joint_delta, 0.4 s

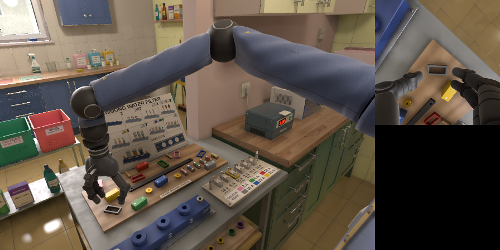R joints 106 -1 -112 85 -69 18 136, 764 191 60, 0 0 -100, 77 64 0, 61, tips 0 -43 177, 15 41 178, -15 41 178. Torso joints 676. Base. Camera 107 310 596, 75 -52 -41, -59 -81 -4

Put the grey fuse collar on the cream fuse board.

R494500498498502496497501t500500500i500500500m500500500 B500500500
